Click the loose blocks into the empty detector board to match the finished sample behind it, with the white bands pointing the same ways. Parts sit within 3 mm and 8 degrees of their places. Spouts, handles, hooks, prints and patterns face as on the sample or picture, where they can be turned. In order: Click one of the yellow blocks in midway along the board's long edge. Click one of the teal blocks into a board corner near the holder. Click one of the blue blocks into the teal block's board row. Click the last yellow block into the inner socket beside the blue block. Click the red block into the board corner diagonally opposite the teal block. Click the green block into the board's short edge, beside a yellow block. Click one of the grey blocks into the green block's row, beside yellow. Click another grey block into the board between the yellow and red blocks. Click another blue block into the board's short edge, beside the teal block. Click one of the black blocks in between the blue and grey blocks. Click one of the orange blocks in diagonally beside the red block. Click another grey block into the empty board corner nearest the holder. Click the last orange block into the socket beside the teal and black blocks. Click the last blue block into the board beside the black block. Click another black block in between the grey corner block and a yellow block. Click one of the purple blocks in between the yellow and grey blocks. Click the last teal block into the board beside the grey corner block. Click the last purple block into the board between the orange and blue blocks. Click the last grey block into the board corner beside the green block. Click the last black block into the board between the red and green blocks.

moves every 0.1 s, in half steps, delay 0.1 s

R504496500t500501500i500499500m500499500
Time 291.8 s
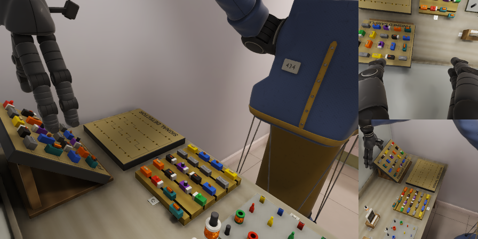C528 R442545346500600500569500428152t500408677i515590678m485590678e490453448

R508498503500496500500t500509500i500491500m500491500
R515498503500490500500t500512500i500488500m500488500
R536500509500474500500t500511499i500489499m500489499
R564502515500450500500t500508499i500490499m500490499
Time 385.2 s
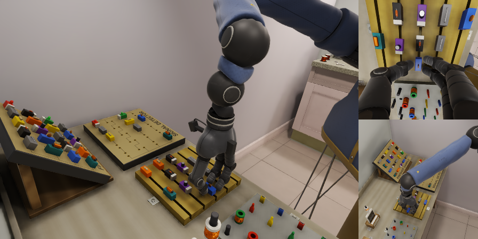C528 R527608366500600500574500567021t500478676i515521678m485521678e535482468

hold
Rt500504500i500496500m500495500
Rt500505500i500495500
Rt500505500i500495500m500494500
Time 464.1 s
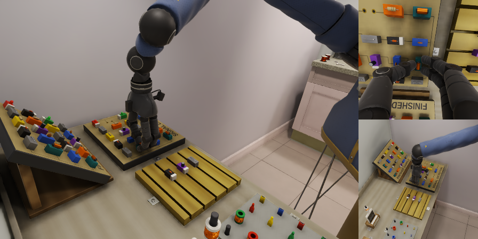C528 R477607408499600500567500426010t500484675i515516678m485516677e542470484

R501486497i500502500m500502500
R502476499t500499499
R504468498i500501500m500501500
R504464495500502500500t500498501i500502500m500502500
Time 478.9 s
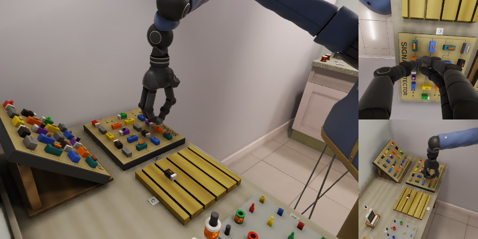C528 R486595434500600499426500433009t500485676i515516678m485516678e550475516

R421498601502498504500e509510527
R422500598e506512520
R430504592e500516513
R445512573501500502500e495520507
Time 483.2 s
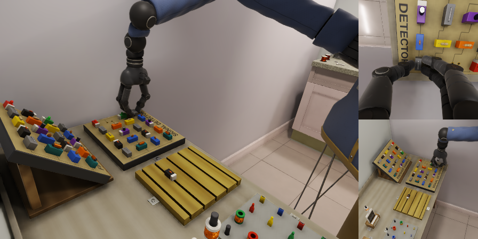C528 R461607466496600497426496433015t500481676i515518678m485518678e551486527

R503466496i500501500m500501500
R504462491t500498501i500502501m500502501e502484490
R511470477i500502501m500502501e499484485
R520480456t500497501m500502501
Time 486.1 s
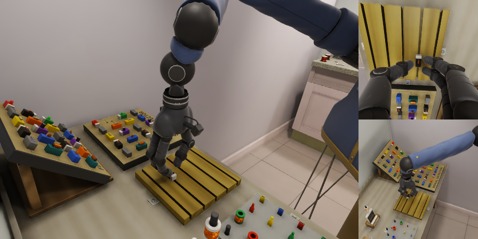C528 R501603378500600500426500433021t500478676i515521678m485521678e536481475

R501522497
R502514499
hold
hold
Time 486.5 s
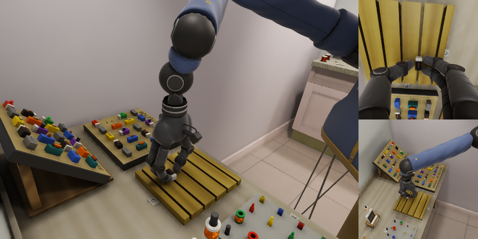C528 R501608378500600501426501433021t500478676i515521678m485521678e535484474

hold
Rt500504500i500496500m500495500
R501498497
Rt500504500i500496500m500495500
Rt500504500i500495500m500495500
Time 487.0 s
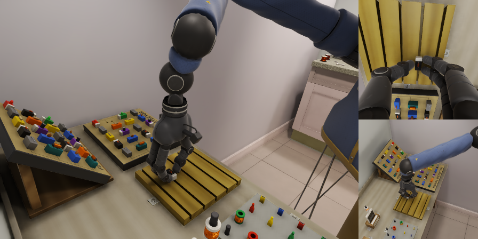C528 R501608378500600501426501433015t500480676i515518678m485517678e535485475

Rt500501500i500499500m500499500
Rt500515494i500489496m500488495
Rt500529484i500477489m500476488
Rt500538476i500469484m500468483
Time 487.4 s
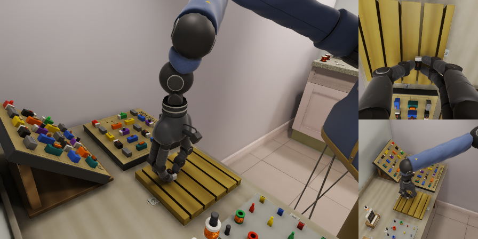C528 R501608378500600501426501433012t500482676i515517678m485516678e535485474

R502492499
R504480498
R503466496e507480501
R501454497t500536478i500469484e510474502
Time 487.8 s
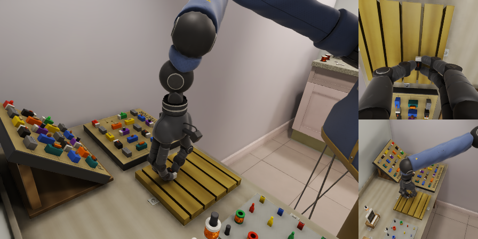C528 R501606378500600501426501433009t500484675i515516677m485515678e535484475

R495450507500496500500e511474508
R485456519500490500500e512476514
R468468539500480500500e512478523
R450484560500464500500e512484532
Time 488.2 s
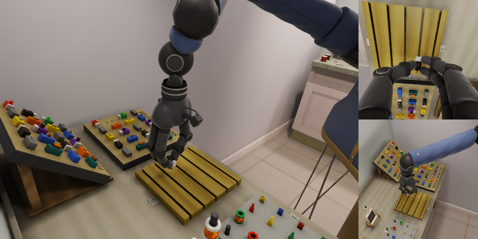C528 R500597380500600500429500430009t500484675i515516677m485515678e538477477

R434494577500452500500e512488537
R430498583500448500500e511490535
R425496586500444500500e509490531
R428496587500444500500e508492525
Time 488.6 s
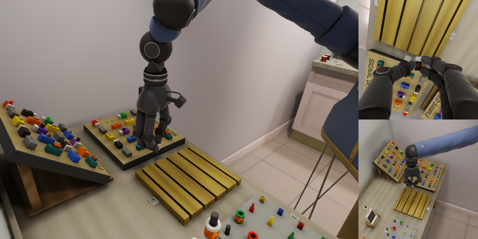C528 R486595395500600500455500411009t500484675i515516677m485515678e541473485

R428498587500444500500e510490520
R428498587501444502500e507492514
R427496585499444503500e505494509
R428496587499444503500e498508510
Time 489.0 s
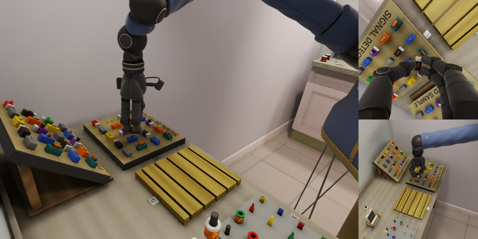C528 R470595414501600499495499400009t500484675i515516677m485515678e543471489

R428496587501444502500e493522513
R428498587501444502500
R430500583501444502500e488526499
R435502576501446502500e483546506
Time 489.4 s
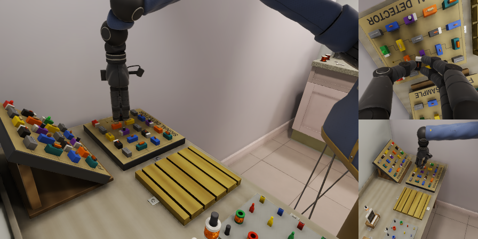C528 R453595434501600499537498407009t500484675i515516677m485515678e542472492

R449510562501456502500e480556510
R466520540501470502500e482552509
R483522520501482502500e485544506
R496518505
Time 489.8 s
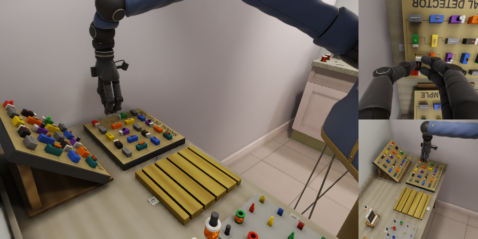C528 R441598448501600498565498424009t500484675i515516677m485515678e539481494

R503510496
R503502496501500502500
hold
hold
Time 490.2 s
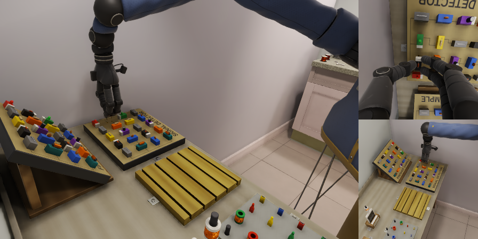C528 R440601448501600499567499426009t500484675i515516677m485515678e538484495

hold
R504504495504500503500
R506510495505498506500
R504510495505498504500
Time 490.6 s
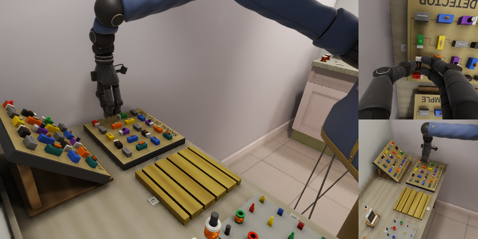C528 R440602448500600500567500426009t500484675i515516677m485515678e538484495

R502506499
R501508497
R501508497
R504504498
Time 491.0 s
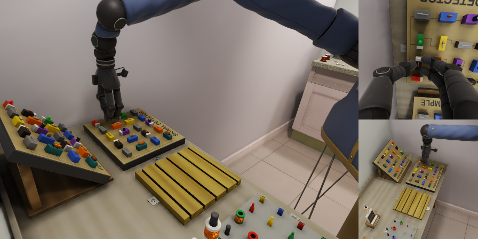C528 R440604448498600502568503427009t500484675i515516677m485515678e538485495

hold
hold
hold
R502508499
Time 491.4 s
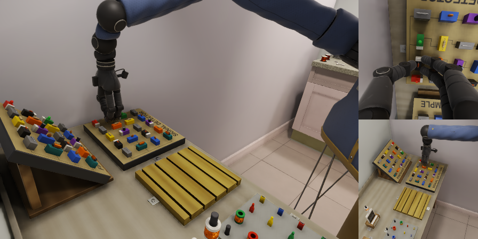C528 R441605448498600502568502427009t500484675i515516677m485515678e538485495

R502518499
R504524498
R504524498
R504530500
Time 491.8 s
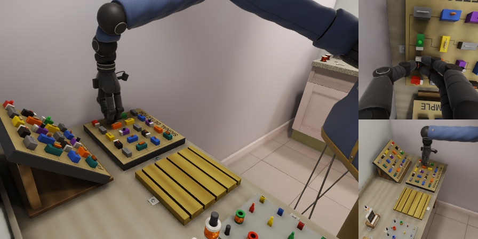C528 R441607448498600501568503427009t500484675i515515677m485515677e538487496

R504532500
R504532500
R504530500e491532505
R504520500e491534509
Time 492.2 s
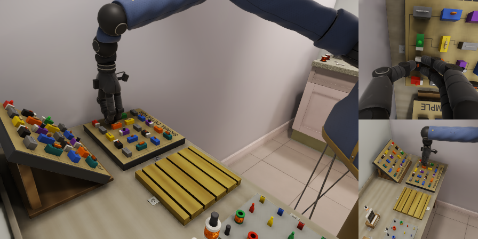C528 R441608448497600501568503427009t500484675i515515676m485514677e537488496

R502506499e493524504
R502500499
R502494499
R502494499
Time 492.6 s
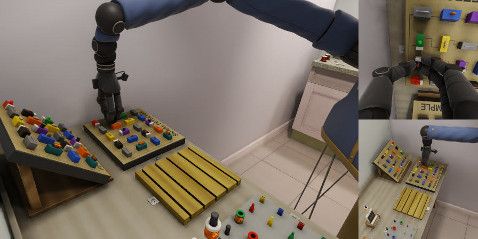C528 R441607448498600501568502427009t500484675i515515677m485515677e537490497

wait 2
Rt500520491i500484494m500483493
Rt500499500i500499500m500499500
R502484499t500499500i500501500m500501500
R503468496t500498500i500502500m500502500
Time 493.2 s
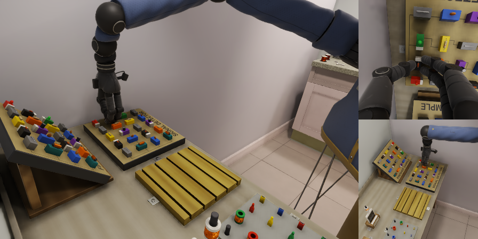C528 R441607448498600501568502427011t500483675i515516678m485516678e537490497

R508444494t500497499i500503499m500503499
R515428490t500490501i500510500m500511500
R526414480t500482501i500518500m500519500
R538412469t500483502i500517501m500518501e519448493
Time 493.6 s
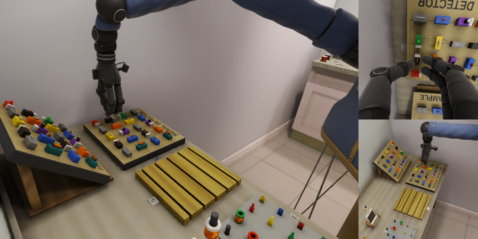C528 R442597447497600501568503427020t500478675i515520677m485520677e539484498

R550414461t500489501
R555426458m500505500
R543444466t500498500e518458491
R528462479i500501500e515460481
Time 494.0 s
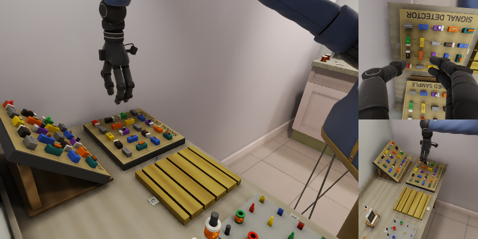C528 R452579440497600502568503427053t500462677i515537678m485537678e545472499

R514480488i500501500e507478483
hold
hold
hold
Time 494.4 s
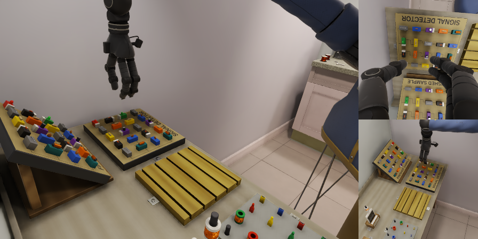C528 R455574438498600502568503427054t500461677i515538678m485538678e548465497

hold
hold
hold
hold
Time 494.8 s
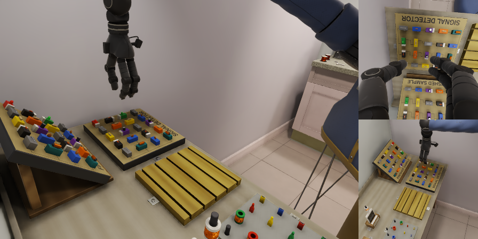C528 R455574438498600502568503427055t500461677i515538678m485538678e548465497

hold
hold
hold
hold
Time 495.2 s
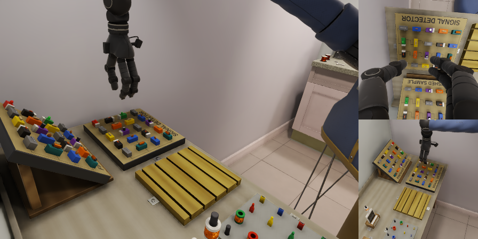C528 R455574438498600502568503427055t500461677i515538678m485538678e548465497

done
